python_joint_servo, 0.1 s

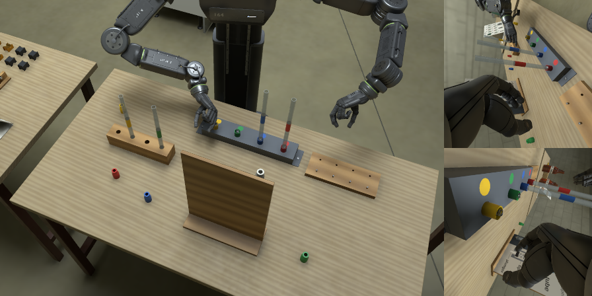R joints 54 46 -106 124 -28 -61 26, 448 -90 102, 83 -26 -50, 30 95 0, 24, tips 12 14 104, 13 64 106, 5 37 62, -8 34 55, -18 33 50. L joints 27 81 -31 99 120 -55 -103, 494 373 232, 54 -2 -84, 4 100 0, 28, tips 13 -19 105, 20 -60 105, 5 -60 106, -8 -34 56, -18 -33 50. Torso joints 809. Base. Camera 1362 63 1287, -57 -5 -82, -9 100 0
right.servo_j([0.939, 0.808, -1.843, 2.172, -0.489, -1.069, 0.449])
right.gripper.move(0.024)
right.move_thumb(0.012, 0.014, 0.104)
right.move_index(0.013, 0.064, 0.106)
right.move_middle(0.005, 0.037, 0.062)
right.move_ring(-0.008, 0.034, 0.055)
right.move_little(-0.018, 0.033, 0.050)
left.servo_j([0.469, 1.412, -0.537, 1.722, 2.090, -0.965, -1.805])
left.gripper.move(0.028)
left.move_thumb(0.013, -0.019, 0.105)
left.move_index(0.020, -0.060, 0.105)
left.move_middle(0.005, -0.060, 0.106)
left.move_ring(-0.008, -0.034, 0.056)
left.move_little(-0.018, -0.033, 0.050)
torso.move(0.809)
base.move(0.000, 0.000, 0.000)

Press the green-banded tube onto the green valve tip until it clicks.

right.servo_j([0.925, 0.926, -1.815, 2.149, -0.510, -1.078, 0.533])
right.move_thumb(0.013, 0.014, 0.104)
right.move_index(0.013, 0.065, 0.106)
right.move_middle(0.005, 0.037, 0.061)
right.move_little(-0.017, 0.033, 0.050)
left.servo_j([0.469, 1.412, -0.537, 1.722, 2.089, -0.965, -1.804])
left.move_ring(-0.008, -0.034, 0.055)
left.move_little(-0.018, -0.032, 0.049)
